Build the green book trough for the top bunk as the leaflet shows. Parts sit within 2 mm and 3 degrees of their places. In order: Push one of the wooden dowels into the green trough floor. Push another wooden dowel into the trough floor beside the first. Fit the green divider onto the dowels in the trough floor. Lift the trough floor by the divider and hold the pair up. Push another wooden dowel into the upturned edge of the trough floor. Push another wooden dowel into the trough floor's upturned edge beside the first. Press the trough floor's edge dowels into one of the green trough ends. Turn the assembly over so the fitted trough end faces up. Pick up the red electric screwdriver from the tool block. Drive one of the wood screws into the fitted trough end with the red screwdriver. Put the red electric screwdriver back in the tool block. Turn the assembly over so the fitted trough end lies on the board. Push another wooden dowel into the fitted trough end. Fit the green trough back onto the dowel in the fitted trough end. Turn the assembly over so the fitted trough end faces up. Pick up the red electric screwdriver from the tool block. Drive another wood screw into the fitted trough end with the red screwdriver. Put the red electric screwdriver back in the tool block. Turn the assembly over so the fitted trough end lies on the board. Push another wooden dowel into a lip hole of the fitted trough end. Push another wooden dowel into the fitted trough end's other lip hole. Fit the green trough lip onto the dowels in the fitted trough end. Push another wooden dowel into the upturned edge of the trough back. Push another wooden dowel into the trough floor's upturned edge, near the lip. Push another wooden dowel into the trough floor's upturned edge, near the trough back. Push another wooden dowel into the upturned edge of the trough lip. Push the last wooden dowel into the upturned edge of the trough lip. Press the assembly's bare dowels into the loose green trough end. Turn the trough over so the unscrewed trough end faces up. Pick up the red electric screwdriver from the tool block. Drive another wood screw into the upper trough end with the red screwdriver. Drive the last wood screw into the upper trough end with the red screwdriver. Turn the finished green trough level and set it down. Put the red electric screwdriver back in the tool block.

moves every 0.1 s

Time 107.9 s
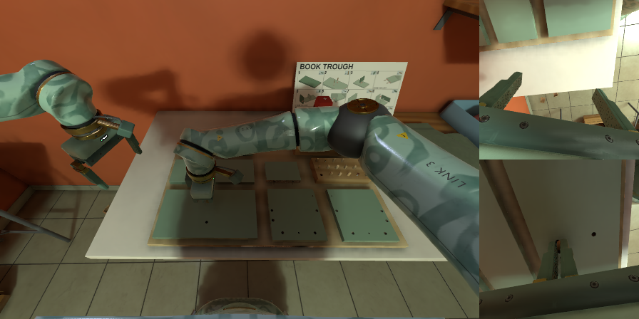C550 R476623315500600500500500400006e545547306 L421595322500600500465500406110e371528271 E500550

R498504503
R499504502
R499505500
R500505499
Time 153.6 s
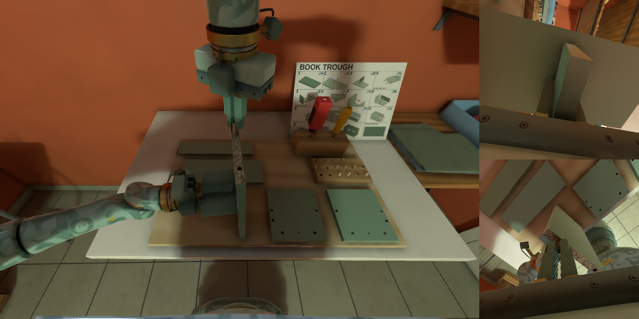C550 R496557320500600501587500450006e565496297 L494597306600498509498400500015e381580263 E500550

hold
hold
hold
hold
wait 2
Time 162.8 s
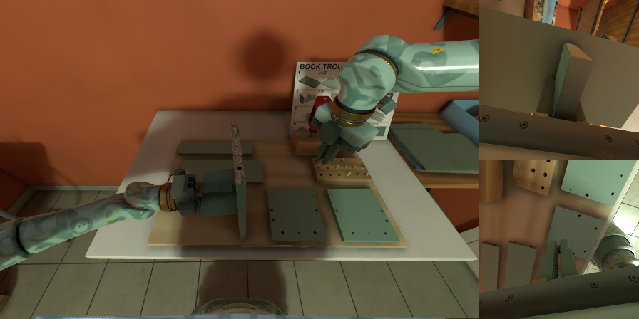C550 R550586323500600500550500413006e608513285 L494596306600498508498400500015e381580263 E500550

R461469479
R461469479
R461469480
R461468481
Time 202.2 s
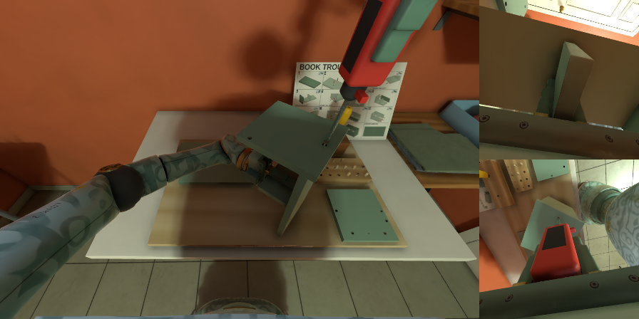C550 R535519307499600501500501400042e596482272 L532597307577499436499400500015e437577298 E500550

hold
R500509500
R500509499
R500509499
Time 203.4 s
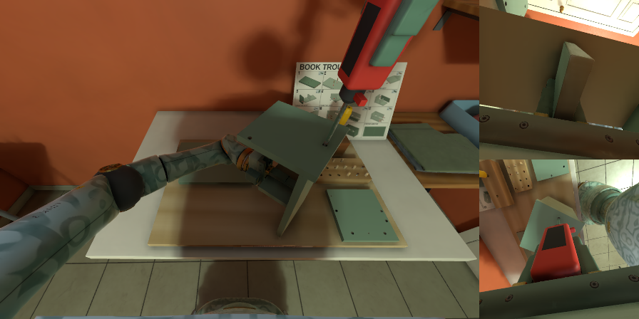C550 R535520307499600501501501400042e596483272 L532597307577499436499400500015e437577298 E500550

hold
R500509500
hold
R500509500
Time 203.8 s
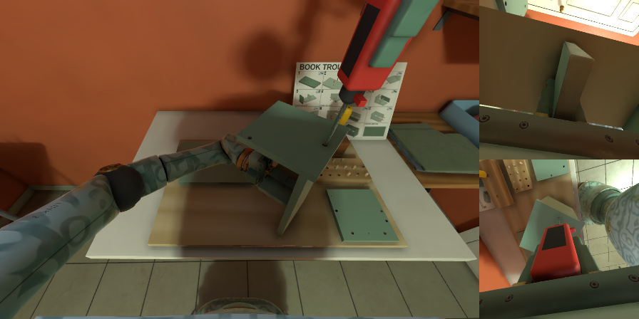C550 R535520307499600501501501400042e596483273 L532597307577499436499400500015e437577298 E500550

hold
R500509500
hold
R500509500
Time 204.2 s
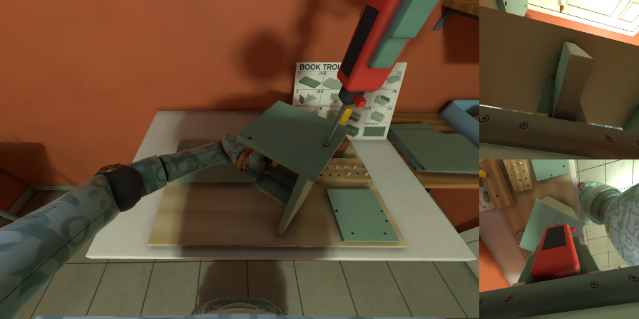C550 R535520307499600501501501400042e596483273 L532597307576499436499400500015e438577298 E500550

hold
R500509500
hold
R500510500
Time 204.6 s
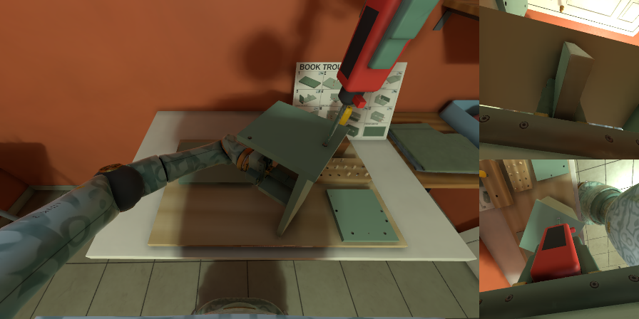C550 R535520307499600501501501400042e597483273 L532597307577499436499400500015e437577298 E500550

hold
hold
hold
hold
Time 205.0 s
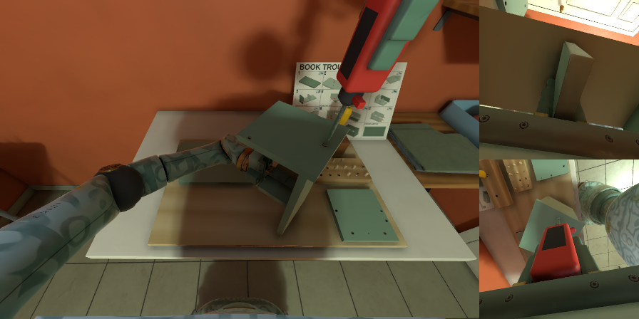C550 R535521307499600501501501400042e597484273 L532597307577499436499400500015e438577298 E500550

hold
R500509500
hold
R500509500
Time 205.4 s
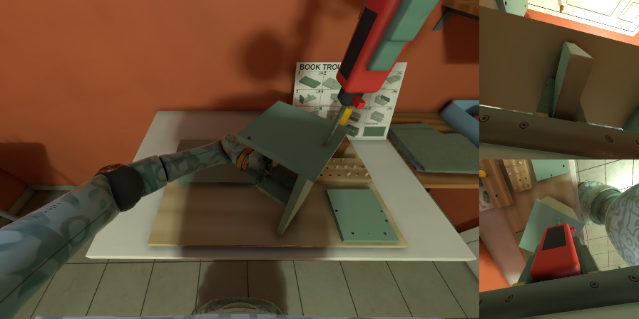C550 R535521307499600501501501400042e597484273 L532597307576499436499400500015e437577298 E500550

hold
hold
R500509500
hold
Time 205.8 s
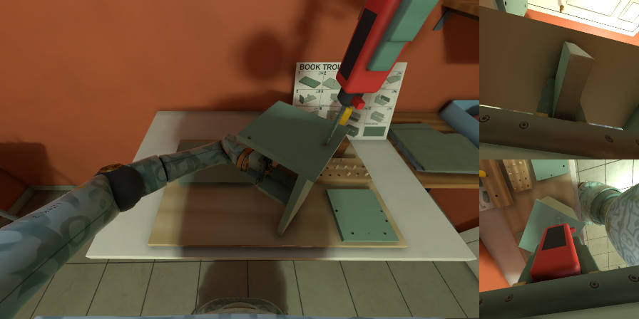C550 R535521307499600501501501400042e597484273 L532597307576499436499400500015e438577298 E500550

hold
hold
hold
hold
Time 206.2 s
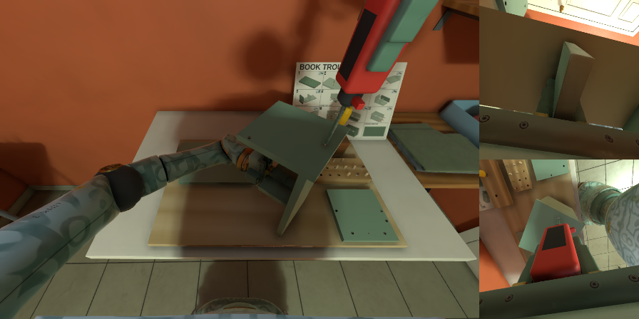C550 R535521307499600501501501400042e597484273 L532597307576499436499400501015e437577298 E500550

hold
hold
hold
R500495499500501500500
R502485498
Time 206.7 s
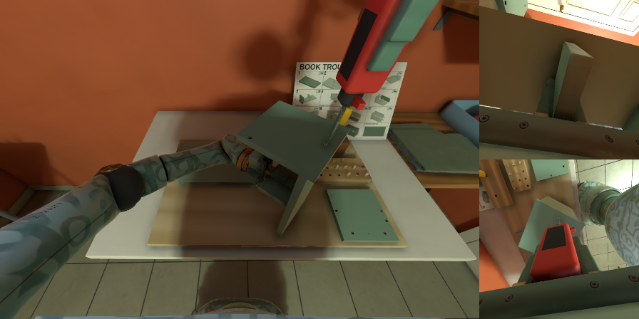C550 R535520307499600500501500400042e596483273 L532597307576499436499400500015e437577298 E500550

R516486494501500500500
R533497490
R540515494
R536529503
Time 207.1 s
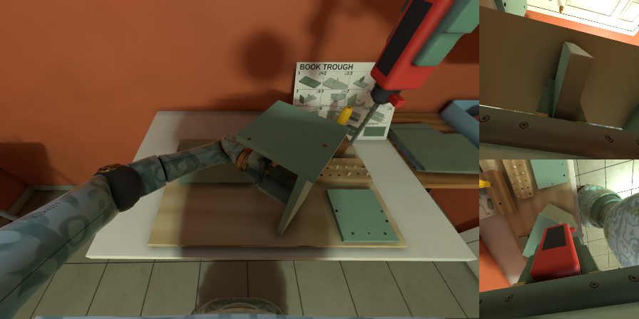C550 R546520305499600501501501400042e605486267 L532597307577499436498400499015e437577298 E500550

R528537513e523522498
R521539520e517521502
R516538525e509519509
R514536530e504517513
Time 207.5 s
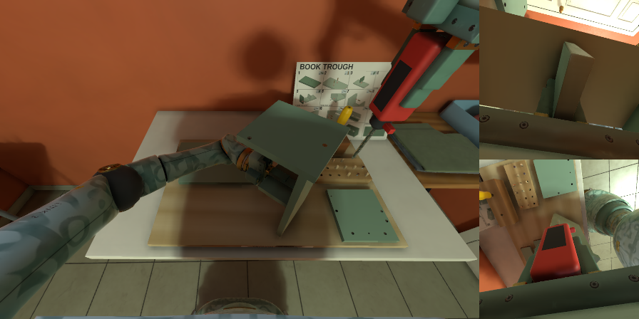C550 R556537313499600501501501400042e613495268 L532597307577499436498400500015e437577298 E500550

R511532536e498514516
R508528541e493512520
R505524544e488510523
R504521546e484509524
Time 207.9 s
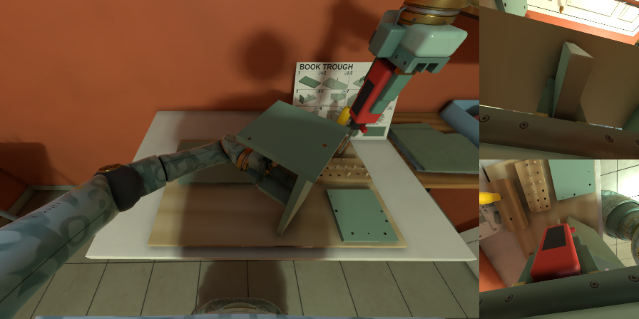C550 R560551330499600500501500400042e610501276 L532597307577499436498400500015e437577297 E500550

R503520547e480509526
R502518548501501501500e477510527
R501517548e474510527
R501518548
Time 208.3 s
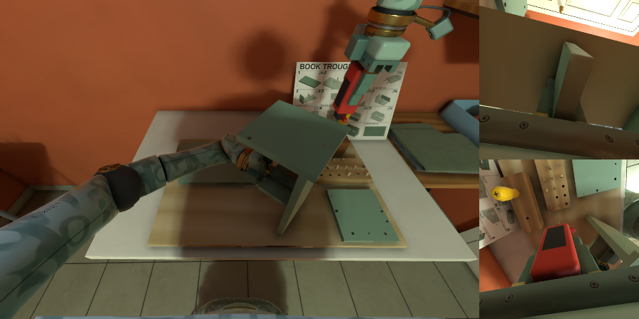C550 R562560350499600500500500400042e600505287 L532597307577499436499400500015e437577297 E500550

R500518548
R500519547
R499518543
R499516538500501500500
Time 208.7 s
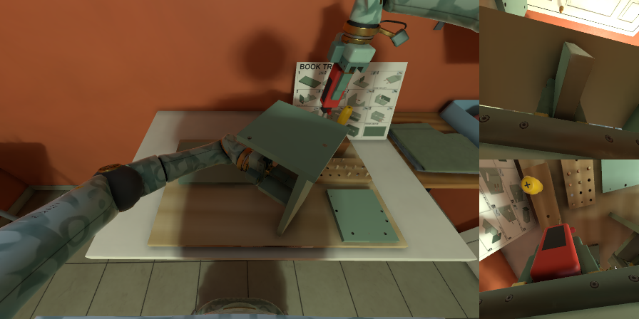C550 R563568367499600500500500400042e585513300 L532597307577499436499400500015e437577297 E500550

R499514528
R498513515
R499509504
R499503500
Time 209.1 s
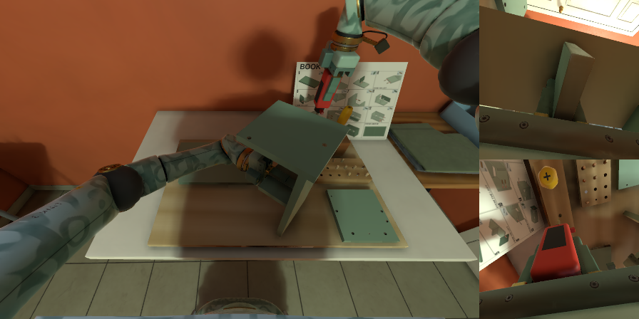C550 R563576377499600500499500400042e573521305 L532597307577499436498400500015e437577297 E500550

R499499499501500500500
hold
hold
hold
hold
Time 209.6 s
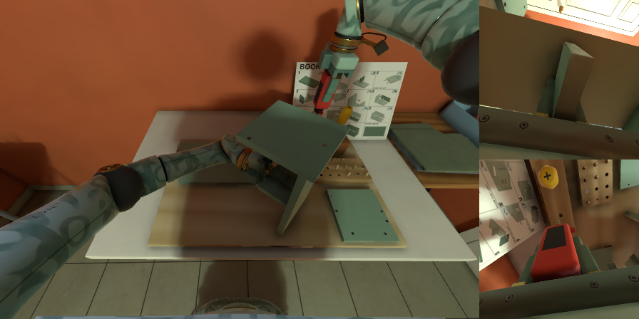C550 R563576377499600500499500400042e573521305 L532597307577499436498400500015e437577297 E500550

R500500497 L500493499
R501503495 L500486498501500499500
R503503494 L501477497505500495500
R503504494 L503474495510501491500
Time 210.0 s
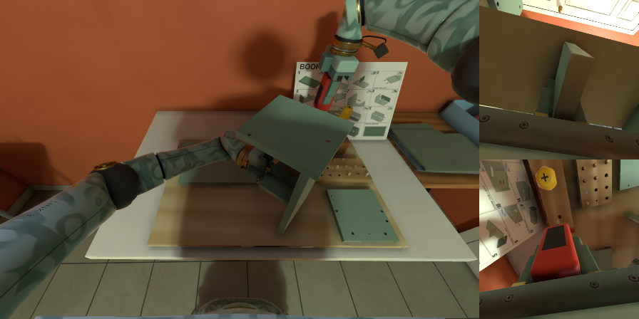C550 R564578376499600500499500400042e577521304 L532592307577499436496400496015e435575298 E500550

R501506496 L503478496513501488500
R500511498 L502485496513501487500
R500517500 L502490497513501487500
R499522500 L502492497513500488500
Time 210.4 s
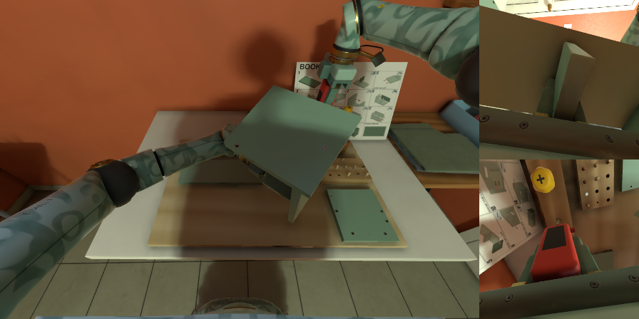C550 R564583375499600500499500400042e579523304 L534586305575498434477406476015e435575299 E500550

R500524499 L501494497514500488500
R500524498 L500495497513500488500
R499518499 L501495497513500488500
R499513499500500500518 L501495497513500488500
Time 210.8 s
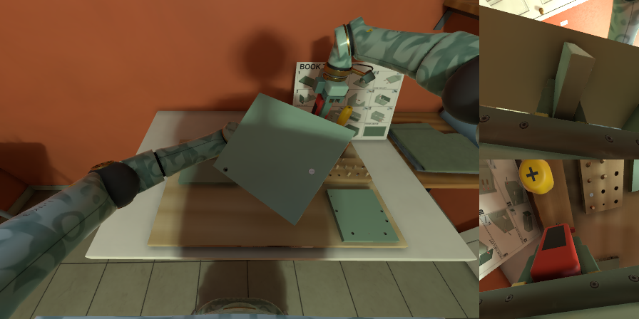C550 R564594375499600500499500400042e579529305 L534584305575499434461419457015e435575298 E500550

R500506499 L501495498513501488500
L500496498513501489500
L501497498513500489500
L500497498513500488500
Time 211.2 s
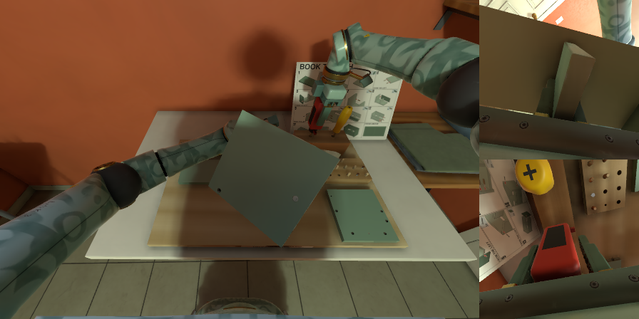C550 R564595376499600500499500400060e579530305 L535583304574499433447438442015e436576298 E500550

L500497498512500488500
R500496499 L501497499512500488500
R500479499 L501497498512500488500
R500460498 L500497498513500489500
